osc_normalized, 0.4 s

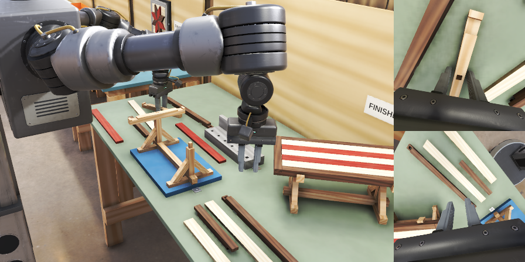R 441 -388 208, 0 0 -100, -84 55 0, 24. L 578 420 15, 0 0 -100, -89 -46 0, 34. Base. Camera -66 -1016 714, 44 77 -46, 87 -49 1

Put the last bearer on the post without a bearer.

[0.000, 0.000, 0.000, 0.000, 0.000, 0.000, 0.57, 0.000, 0.000, -0.003, -0.002, -0.006, 0.000, 1.00, 0.000, 0.000, 0.000]
